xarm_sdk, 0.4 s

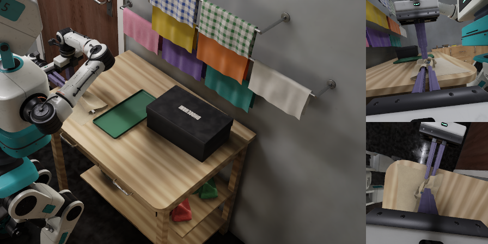R 387 106 59, 0 0 -100, 99 11 0, 0. L 384 154 16, 0 -100 0, -100 0 0, 10. Base. Camera -542 -1353 1480, 55 46 -70, 69 -72 7
right.set_servo_cartesian([386.6, 105.9, 59.3, -180.0, -0.2, 96.2])
right.set_gripper_position(0)
left.set_servo_cartesian([383.8, 154.1, 16.0, 2.6, -89.7, 87.2])
left.set_gripper_position(68)
base.move(0.0, 0.0, 0.0)

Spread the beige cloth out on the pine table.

right.set_servo_cartesian([381.8, 93.5, 88.9, -179.6, -0.1, 95.9])
right.set_gripper_position(100)
left.set_servo_cartesian([383.6, 173.7, 17.5, 5.5, -89.7, 84.3])
left.set_gripper_position(122)
base.move(-0.2, 0.0, 0.0)
